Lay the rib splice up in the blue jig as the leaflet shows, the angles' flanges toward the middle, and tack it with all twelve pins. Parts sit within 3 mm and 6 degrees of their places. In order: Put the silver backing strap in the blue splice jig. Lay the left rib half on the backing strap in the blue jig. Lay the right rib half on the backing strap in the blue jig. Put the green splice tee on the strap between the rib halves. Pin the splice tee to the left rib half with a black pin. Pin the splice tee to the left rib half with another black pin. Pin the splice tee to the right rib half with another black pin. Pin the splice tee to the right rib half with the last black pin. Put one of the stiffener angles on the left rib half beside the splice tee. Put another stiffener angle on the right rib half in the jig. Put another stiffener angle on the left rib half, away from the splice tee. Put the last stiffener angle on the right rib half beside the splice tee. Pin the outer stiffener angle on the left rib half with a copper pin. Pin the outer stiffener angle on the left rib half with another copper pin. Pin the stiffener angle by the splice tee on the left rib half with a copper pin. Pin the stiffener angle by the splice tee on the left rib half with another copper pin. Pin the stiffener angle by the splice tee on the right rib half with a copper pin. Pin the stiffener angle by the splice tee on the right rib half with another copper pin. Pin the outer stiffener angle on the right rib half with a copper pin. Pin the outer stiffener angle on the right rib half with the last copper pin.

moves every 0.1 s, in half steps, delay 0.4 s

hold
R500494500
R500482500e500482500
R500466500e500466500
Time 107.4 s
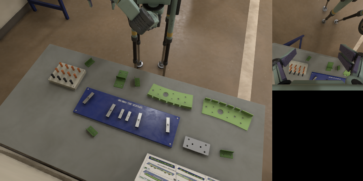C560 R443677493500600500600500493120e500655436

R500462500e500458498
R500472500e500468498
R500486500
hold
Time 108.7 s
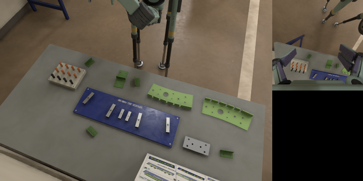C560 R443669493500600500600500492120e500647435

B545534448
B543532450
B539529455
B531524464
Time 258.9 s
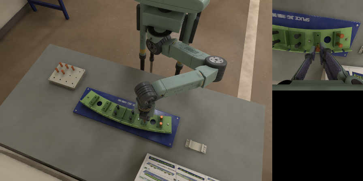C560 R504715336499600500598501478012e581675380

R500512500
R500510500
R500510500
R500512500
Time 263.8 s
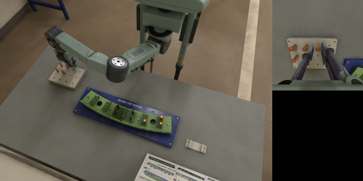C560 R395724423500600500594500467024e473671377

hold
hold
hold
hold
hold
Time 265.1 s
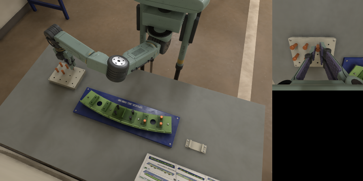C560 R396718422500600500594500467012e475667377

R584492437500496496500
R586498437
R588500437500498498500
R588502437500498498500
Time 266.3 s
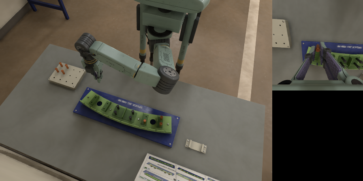C560 R447705386500600500596500472012e533670361

R588502435500496498500e595494537
R590500435500496498500e587498539
R586500437e580490545
R586500435500498500500e574494546
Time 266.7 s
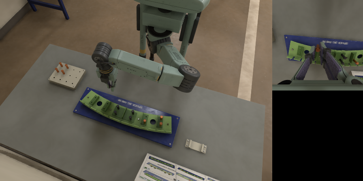C560 R466705373500600500597500474012e555670366

R584502437500496500500
R586510437e557510538
R582520439498498498500e551498542
R561532456498498498500e539504531
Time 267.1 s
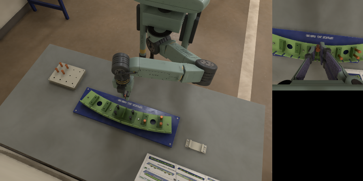C560 R485706360500600500597500476012e572669376

R535538473e524518513
R516530487e512516504
R506518496e504506502
Re500502500
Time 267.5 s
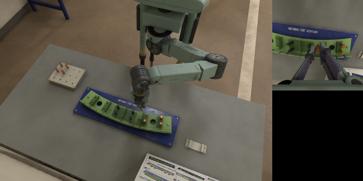C560 R503708347500600500598500479012e583671383

R498502500
hold
hold
hold
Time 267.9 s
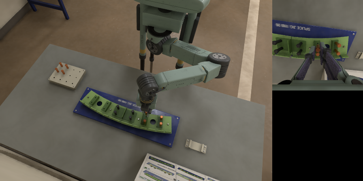C560 R506714345500600500598500479012e585673384

R500502500
R500506500498500502500
R500510498
R500512498498500502500
R500512498500500502500
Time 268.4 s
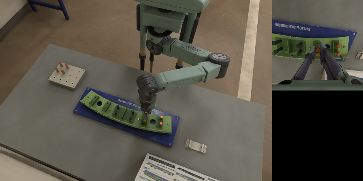C560 R506714345500600500598500479012e585674384

R500512500
R500512500
R500512500
R500512500
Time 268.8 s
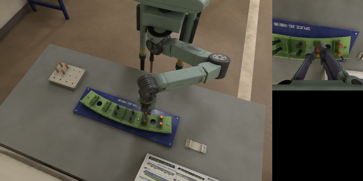C560 R506717345499600499598501479012e586675384

R500512500
R500512500
R500512500
R500510500
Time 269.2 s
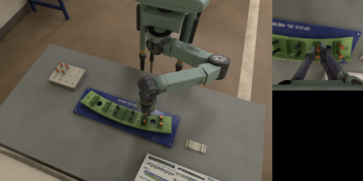C560 R506719345499600499598501479012e586677384

hold
R500504500500500500504
hold
hold
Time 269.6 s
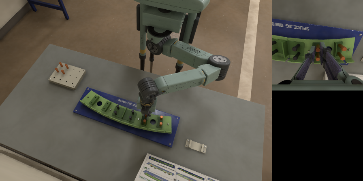C560 R506721345498600499598501479012e586678384

hold
hold
R500502500500500500510
R500500500500500500512
R500498500
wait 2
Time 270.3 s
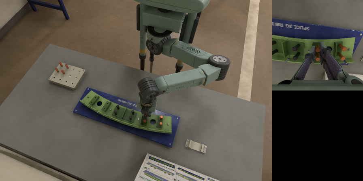C560 R506721345498600499598501479014e587678384

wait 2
R498476502
R492454506
R463456523
R429476542
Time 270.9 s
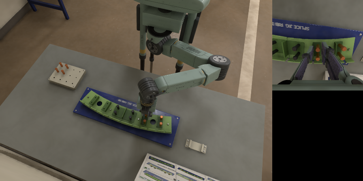C560 R506721345498600499598501479024e587678384

R410490553500502500500
R406498555500504500500e437468466
R404500557
R404500557502502500500
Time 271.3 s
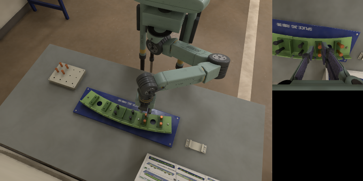C560 R500714348498600498598501479024e581672381

R406500557502504500500
R404500557e411494461
R404500559500504502500e403508459
R406502557e403502469
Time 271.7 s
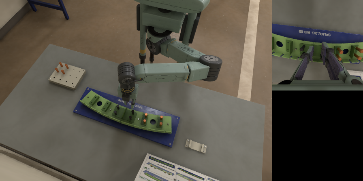C560 R482713358499600498597501477024e570667375

R404502557500504500500
R404498557e393502481
R406500557500504502500e391518484
R406500557502504502500e394510495
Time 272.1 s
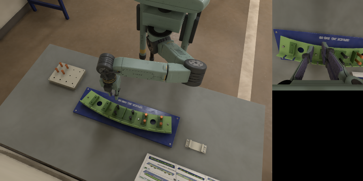C560 R459713371499600499597500474024e546665365

R406500557
R404500559500502500500
R406500557500504502500
R404500555500504502500
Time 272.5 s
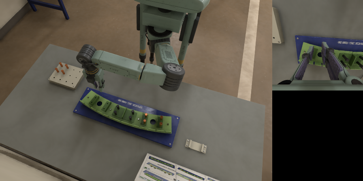C560 R438713383500600499596500472024e522665362

R404500555500504502500
R406500557
R404500557500504502500
R406502557
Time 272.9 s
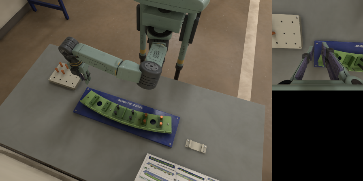C560 R418713395500600500595500470024e499664367

R406510555
R416520549500502502500
R445536532
R476548513
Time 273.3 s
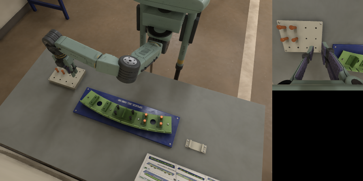C560 R397713407501600500595499467024e477665377

R494542498
R500532496
R500518500
R500506500
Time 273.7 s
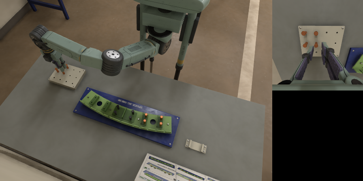C560 R382719416501600500594499467024e465670384

hold
hold
hold
R500500500500500500484
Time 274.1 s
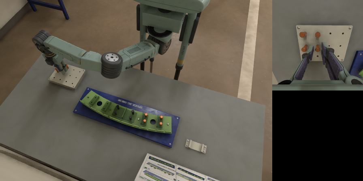C560 R382724416500600500594500467024e466672383

hold
hold
hold
hold
hold
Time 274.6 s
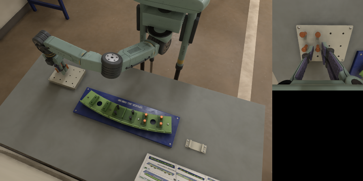C560 R382724415500600500594500467021e466672383

R500496500500500500495
R500476500500500500504
R502454498
R516432487
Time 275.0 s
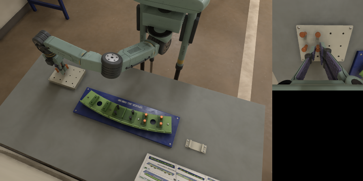C560 R382724415500600500594500467012e466672383

R531426471
R552446450500502500500
R570476436500504498500
R578492427500506498500
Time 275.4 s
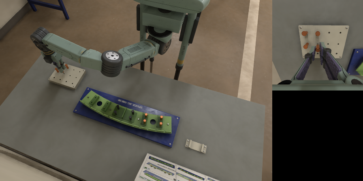C560 R383716415500600500594500467012e467668383

R578498427
R578502427500504498500e585496455
R578502427500506498500
R580500427
